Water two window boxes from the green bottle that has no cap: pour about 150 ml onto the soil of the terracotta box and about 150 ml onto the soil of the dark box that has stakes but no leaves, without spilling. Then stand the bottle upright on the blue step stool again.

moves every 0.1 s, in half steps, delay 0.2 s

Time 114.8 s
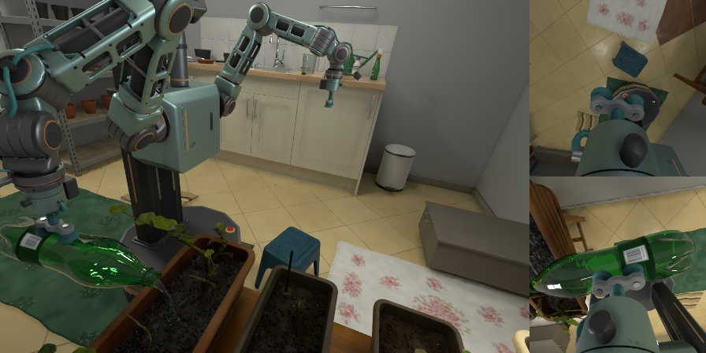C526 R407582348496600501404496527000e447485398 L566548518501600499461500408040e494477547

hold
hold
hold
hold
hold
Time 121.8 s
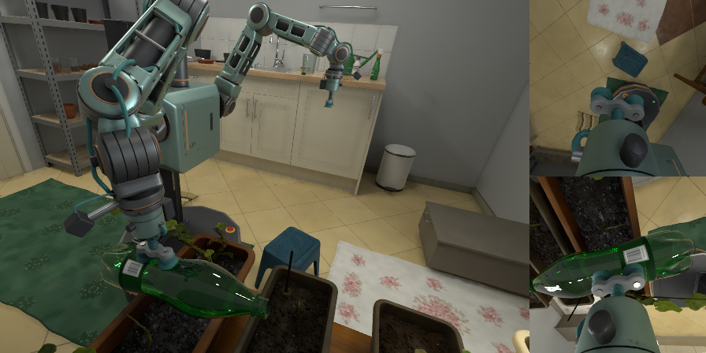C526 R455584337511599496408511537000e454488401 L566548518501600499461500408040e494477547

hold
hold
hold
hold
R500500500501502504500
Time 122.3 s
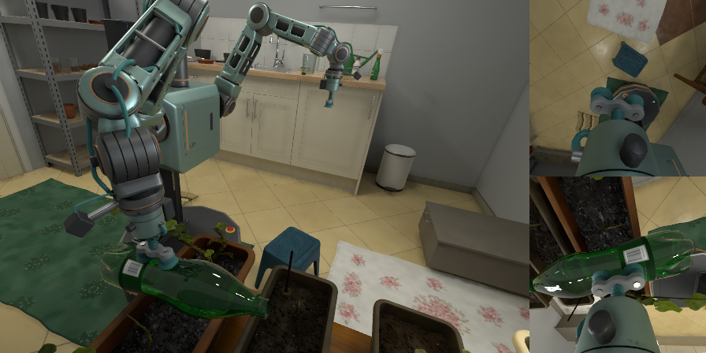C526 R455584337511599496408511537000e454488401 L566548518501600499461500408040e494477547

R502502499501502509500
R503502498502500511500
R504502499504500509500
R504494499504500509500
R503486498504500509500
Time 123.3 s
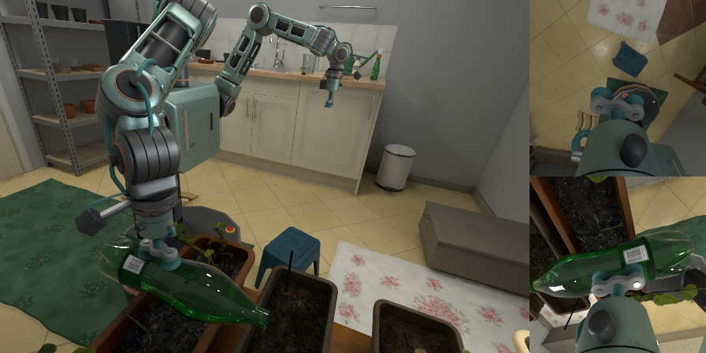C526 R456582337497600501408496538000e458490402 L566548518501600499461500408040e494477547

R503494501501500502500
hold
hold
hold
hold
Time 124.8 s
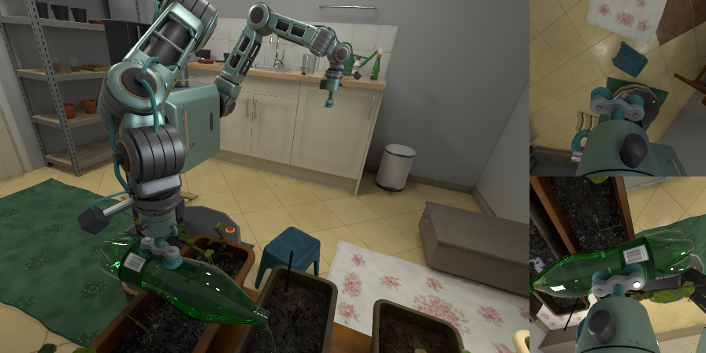C526 R457581337494600502408494538000e458491402 L566548518501600499461500408040e494477547

hold
hold
hold
hold
hold
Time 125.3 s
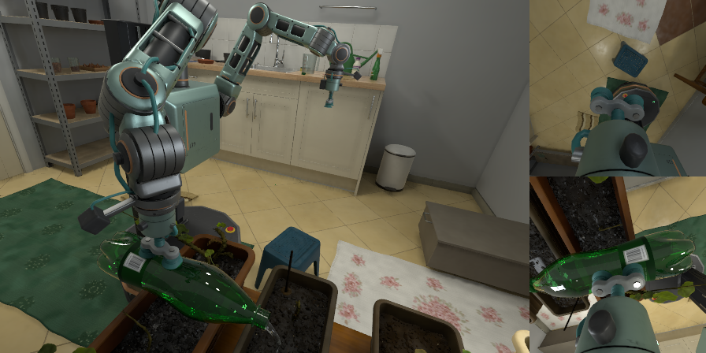C526 R457581337494600502408494538000e458491402 L566548518501600499461500408040e494477547

hold
hold
hold
hold
hold
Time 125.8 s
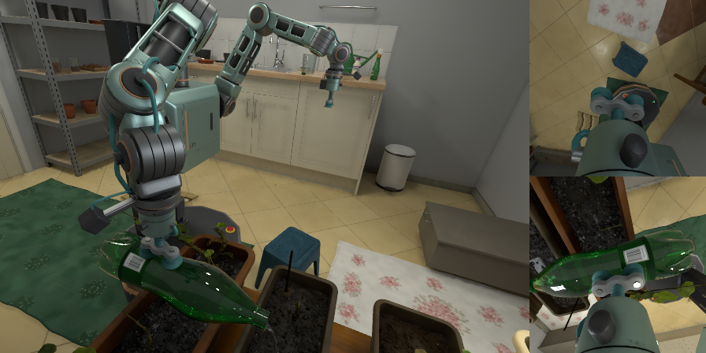C526 R457581337494600502408494538000e458491402 L566548518501600499461500408040e494477547

hold
R500496500501500502500
R502496499
R502496499499500503500
R502496499499500503500
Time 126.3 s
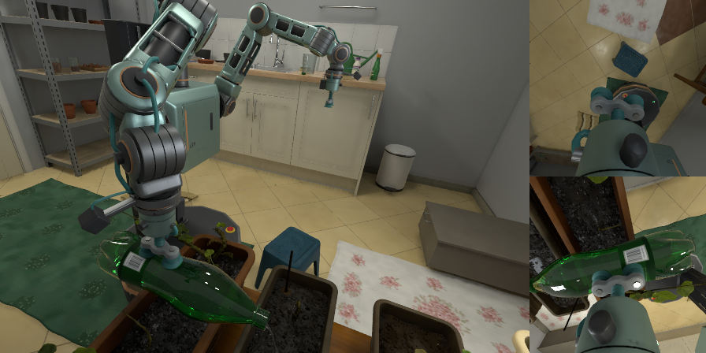C526 R457581337493600503408493538000e458491402 L566548518501600499461500408040e494477547

hold
R500496500
hold
hold
hold
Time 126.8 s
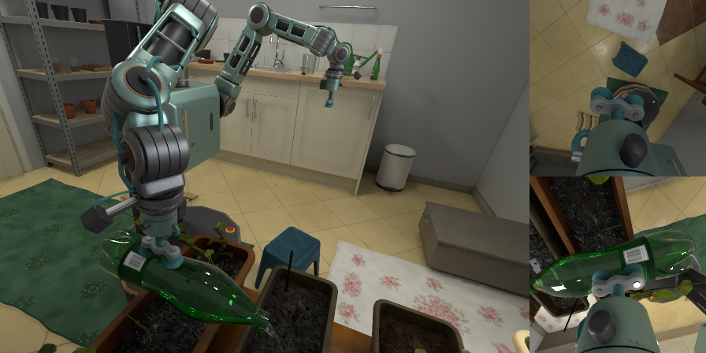C526 R457581336492600503408491538000e458491402 L566548518501600499461500408040e494477547

hold
hold
hold
hold
hold
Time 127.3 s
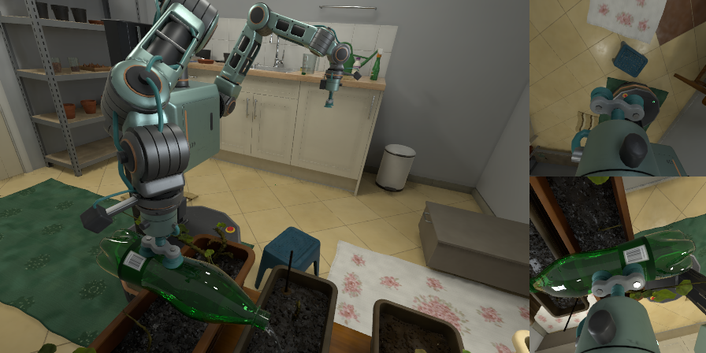C526 R457580336492600503408491538000e458491402 L566548518501600499461500408040e494477547

hold
hold
hold
hold
R500498500500500500500
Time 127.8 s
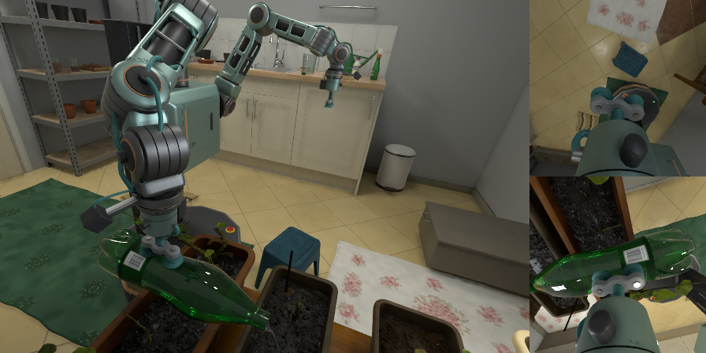C526 R457580336492600503408491538000e458491402 L566548518501600499461500408040e494477547

hold
hold
hold
hold
hold
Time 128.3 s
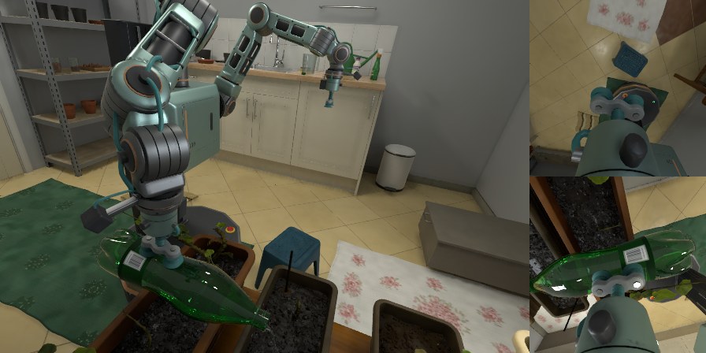C526 R457580336491600504408491538000e458491402 L566548518501600499461500408040e494477547

hold
hold
hold
hold
hold
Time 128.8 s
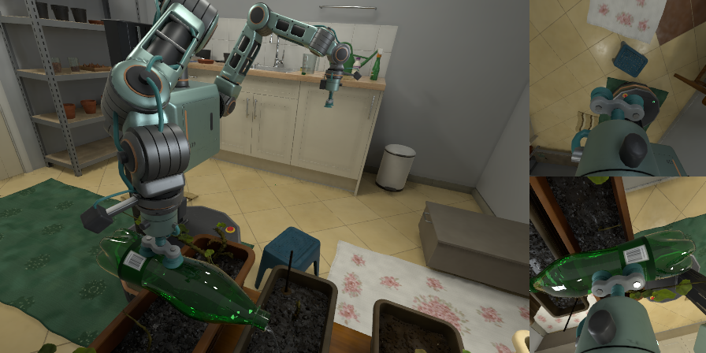C526 R457580336491600504408491538000e458491402 L566548518501600499461500408040e494477547

R502496499500500500500
R502494499501500502500
hold
R500496500
R500496500498500501500
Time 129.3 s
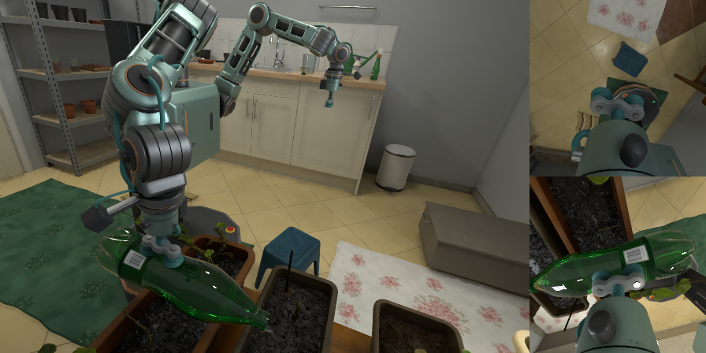C526 R457580336490599504408489538000e458491402 L566548518501600499461500408040e494477547

hold
hold
hold
hold
hold
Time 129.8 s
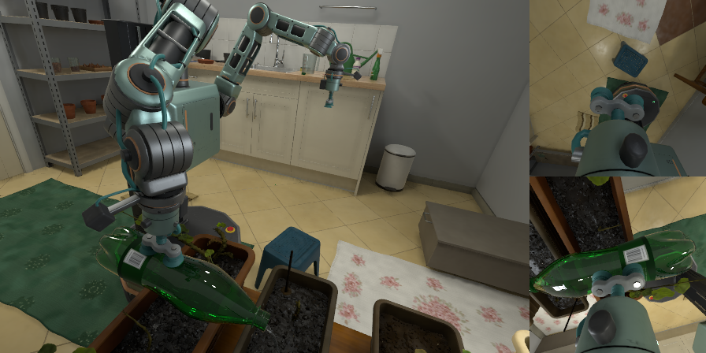C526 R457580336489599504408489538000e459491402 L567548518501600499461500408040e494477547

hold
hold
R500500500
R497504499498500494500
R494510502496500491500
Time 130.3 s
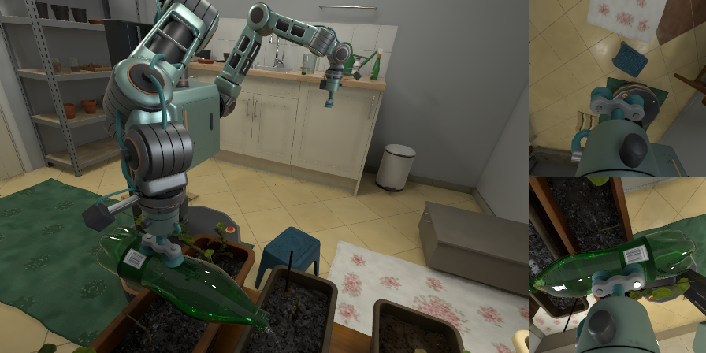C526 R457580336489599504408489538000e459491402 L566548518501600499461500408040e494477547

R492512503494500487500
R492512503493500486500
R492514503494500487500
R494516502495500489500
R496510501496500491500
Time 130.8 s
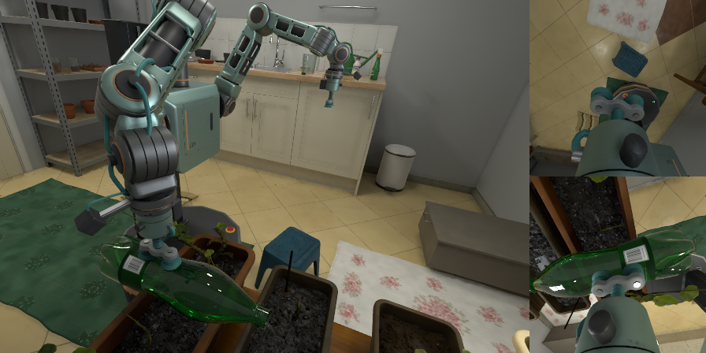C526 R456582337498600500407498538000e457490402 L567548518501600499461500408040e494477547

R498502501498500494500
R498498501
hold
hold
hold
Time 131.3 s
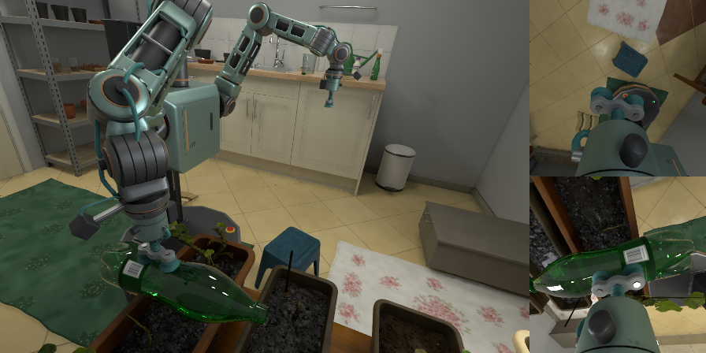C526 R455585337505600498408506538000e456489401 L566548518501600499461500408040e494477547

hold
hold
hold
hold
hold
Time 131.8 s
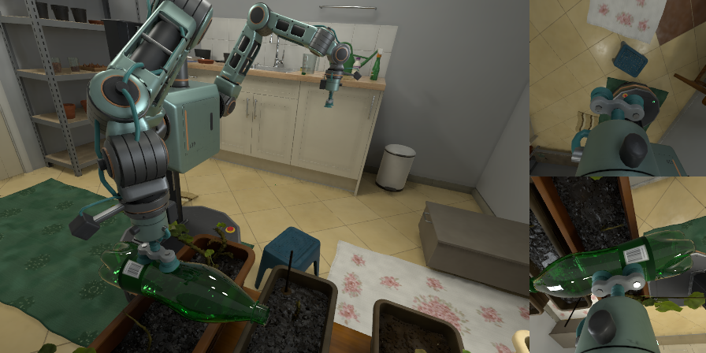C526 R455585337505600498408506538000e456489401 L566548518501600499461500408040e494477547

hold
hold
hold
hold
hold
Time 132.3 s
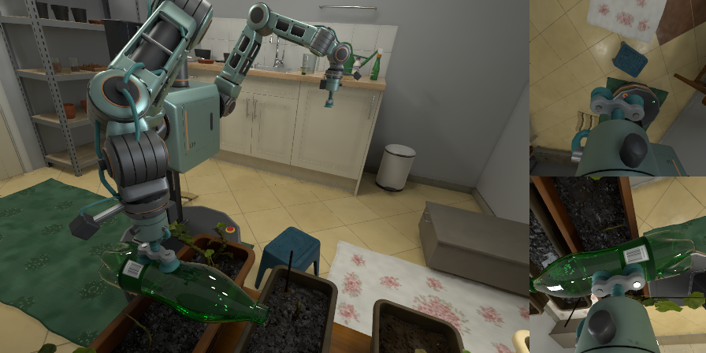C526 R455585337505600498408506538000e456489401 L566548518501600499461500408040e494477547

hold
hold
hold
hold
hold
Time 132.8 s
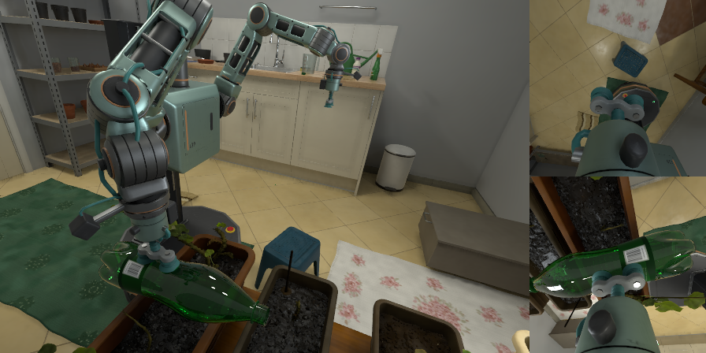C526 R455585337505600498408506538000e456489401 L566548518501600499461500408040e494477547

hold
R518484498499496498500
R537466497498488494500e497494514
R558448500496480491500
R574438503496474486500
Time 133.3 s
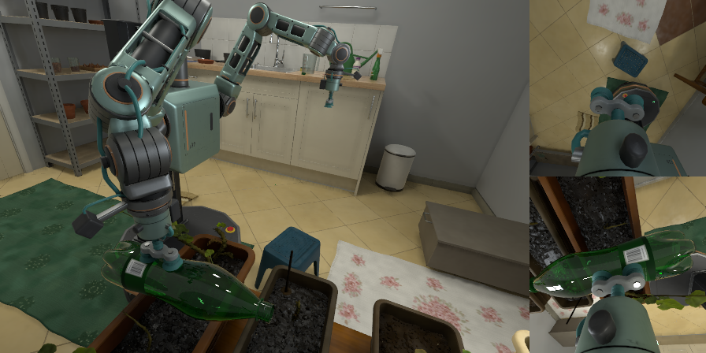C526 R458583337506600498407507535000e456489402 L566548518501600499461500408040e494477547

R583438512496470483500
R584442518497470481500
R584450528498470479500
R580458538498468479500
R574468547499468477500
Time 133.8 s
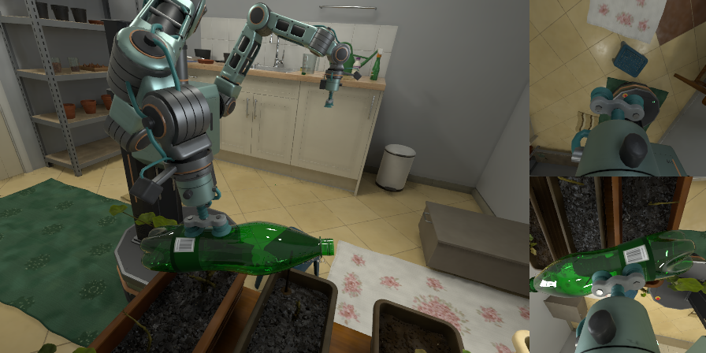C526 R476569339519598497403519513000e452485407 L566548518501600499461500408040e494478547

R572478553502470477500
R567488561503472476500e502496511
R565498569505472475500
R561508577506472477500
R557516582506472477500
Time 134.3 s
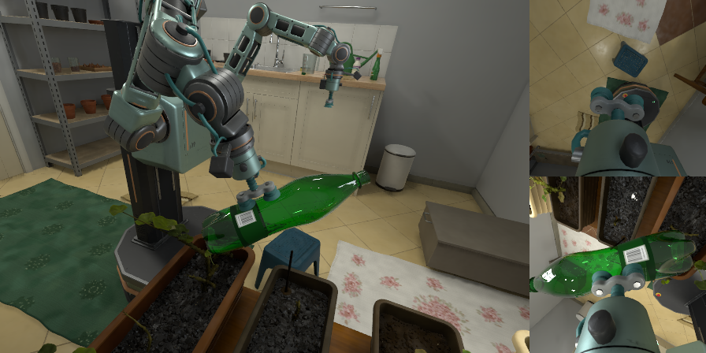C526 R497561352539592506409540485000e449482410 L566548518501600499461500408040e494477547

R554526584509474477500
R549534588510476479500
R543540589510478479500e527516504
R538544590510480479500e531520503
R534550588511482481500e534524497
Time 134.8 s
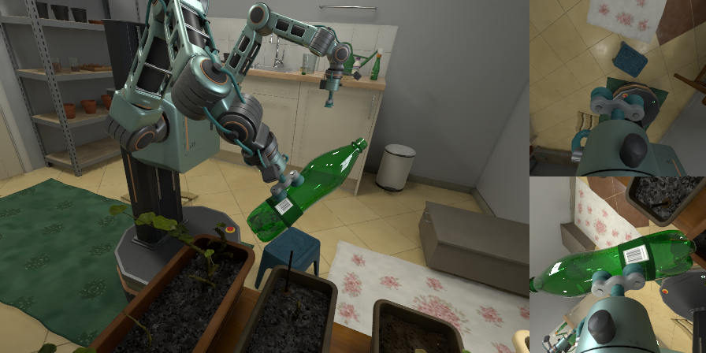C526 R513566374555580524427560468000e452483412 L566548518501600499461500408040e494477547

R532554587512484482500e536528493
R528556585512486485500e539534491
R526560586512486485500e544540490
R524562583512488485500e546546486
R521566582512488485500e549554484
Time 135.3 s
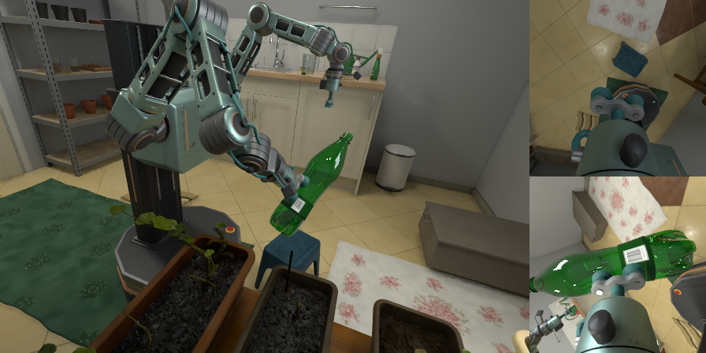C526 R523581400563564543447577464000e462490411 L566548518501600499461500408040e494477547

R518566582512490485500e549560484
R517568580513492487500e548566482
R516570578511492488500e540570466
R515572577511492488500e538576463
R512574576512494489500e544588476
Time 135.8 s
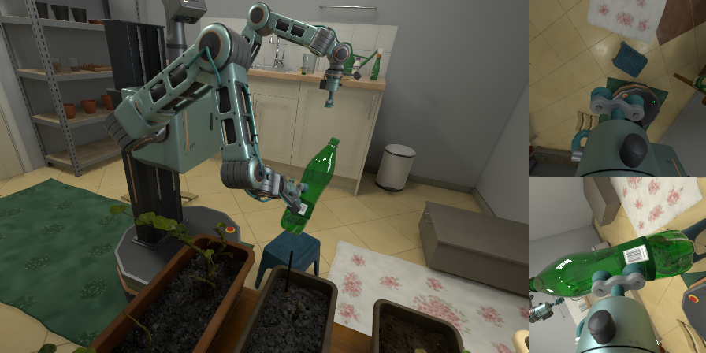C526 R530599422566549556463587468000e475505407 L566548518501600499461500408040e494478547

R511576574512494489500e547598491
R510576573511494488500e542602494
R509576571511496488500e530606480
R509578568511498491500e523610480
R508580569511498491500e523614502
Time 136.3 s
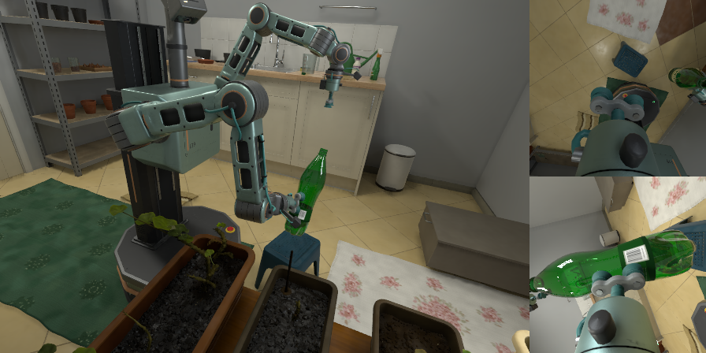C526 R534619443567534566476594475000e486529402 L566548518501600499461500408040e494478547

R507582568511500491500
R507582568511500491500
R505582566511502491500
R503584563511502491500
R502586564511504491500
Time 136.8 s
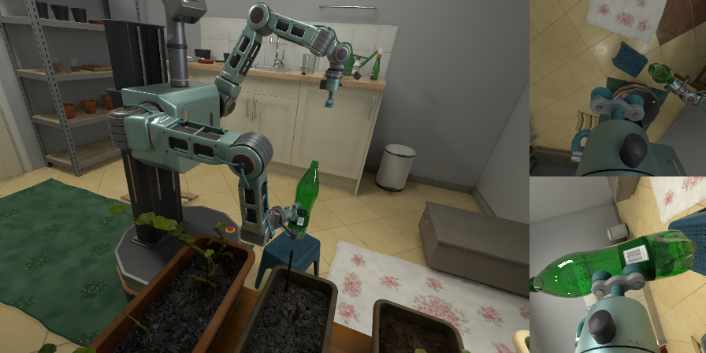C526 R537641461569520570486598485000e492561402 L566548518501600499461500408040e494477547

R502586564511506491500
R501586562511508491500
R501586559509508492500
R499576553507510493500
R496562544508510494500
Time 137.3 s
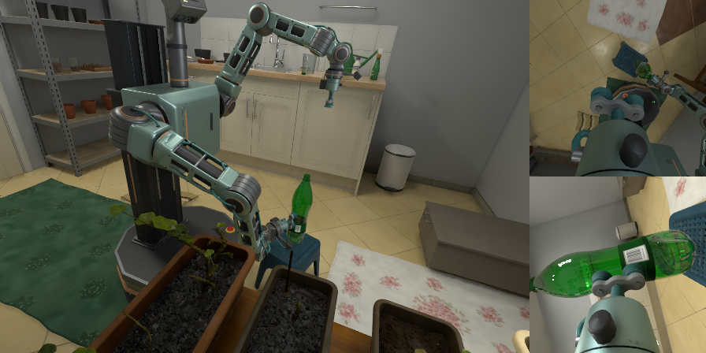C526 R538664479573506569496600496000e486595413 L566548518501600499461500408040e494477547

R494548535507510496500
R497536524504510495500
R496526512
R498520504
R498514501
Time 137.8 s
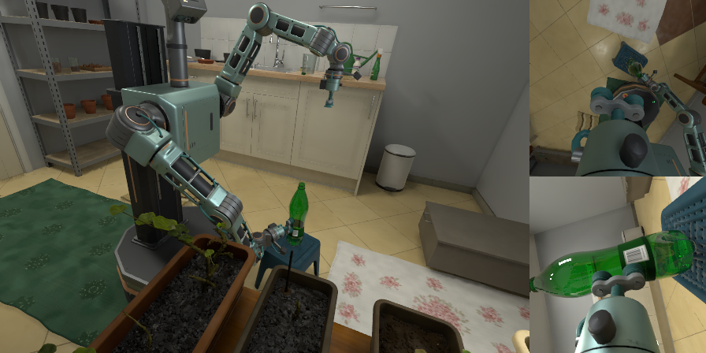C526 R538677489578497563503600501000e473618426 L566548518501600499461500408040e494477547

R498510501
hold
hold
hold
hold
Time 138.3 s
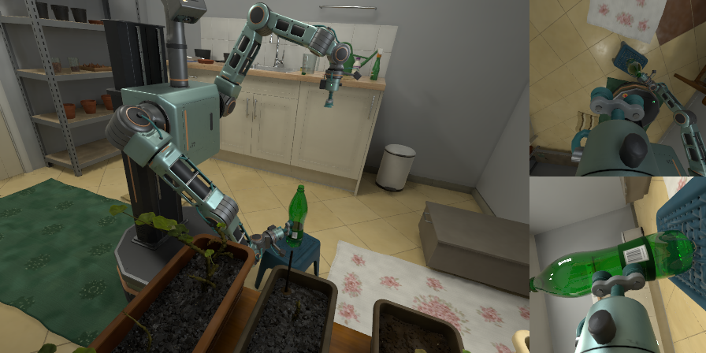C526 R538680489578497563502600501000e469622428 L566548518501600499461500408040e494477547

hold
R500502500500500500530
hold
hold
hold
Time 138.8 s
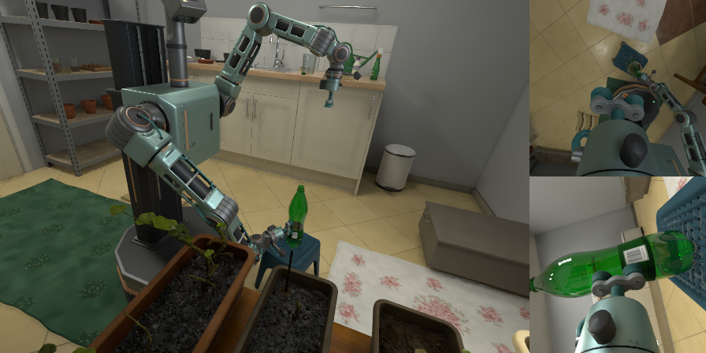C526 R538680489578497563502600502000e469622428 L566548518501600499461500408040e494477547

hold
hold
R496500498
R490500492
R481500486
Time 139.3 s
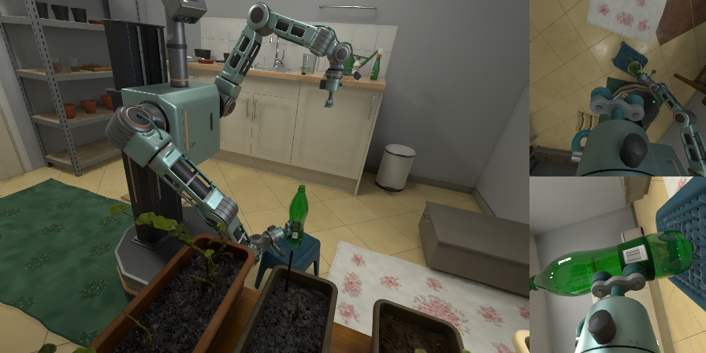C526 R538680489578497563502600502040e469622429 L566548518501600499461500408040e494477547

R469498482500496500500
R455496482500490500500
R440494489500482500500e504490463
R436492497500476500500e500492457
R436490509502470499500e499494462
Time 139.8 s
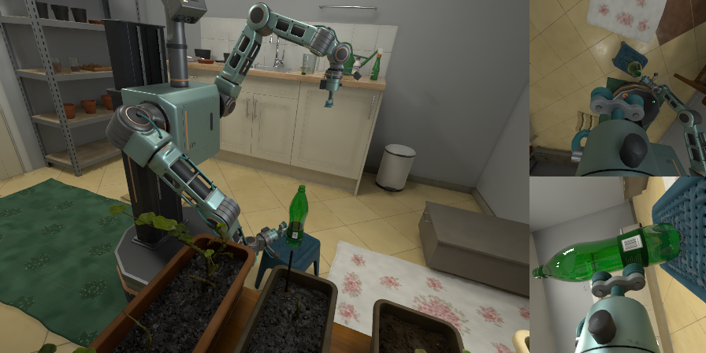C526 R531680485576498565502600501040e471620423 L566548518501600499461500408040e494477547

R451490513502474499500e501494473
R477494508e501496487
R495498503500496500500e501500497
hold
hold
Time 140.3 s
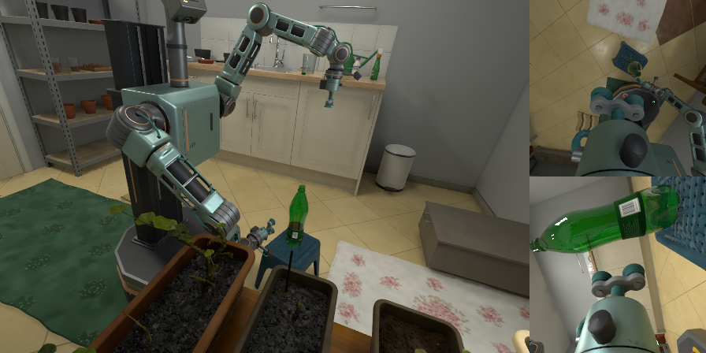C526 R517678487562497579502600502040e471618415 L566548518501600499461500408040e494478547

hold
hold
hold
hold
hold
